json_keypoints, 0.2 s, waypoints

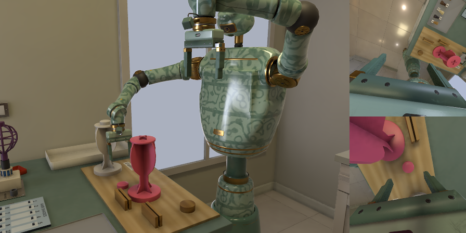R 452 -333 168, 3 13 -99, 97 -25 0, 82. L 487 216 577, 1 0 -100, 0 -100 0, 110. Base. Camera 1096 782 628, -65 -73 -21, -75 66 0
{"right": {"points": [448.2, -348.5, 286.5, 402.2, -320.2, 167.8, 501.0, -345.2, 167.3]}, "left": {"points": [485.9, 216.4, 697.4, 487.5, 151.4, 577.5, 487.2, 281.4, 577.4]}, "base": [0.0, 0.0, 0.000]}

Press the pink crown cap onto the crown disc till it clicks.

{"right": {"points": [446.6, -350.4, 205.0, 400.6, -322.6, 86.2, 501.2, -339.4, 87.1]}, "left": {"points": [486.8, 216.9, 696.9, 487.5, 151.7, 577.0, 487.1, 281.7, 576.8]}, "base": [0.3, 0.3, 0.000]}
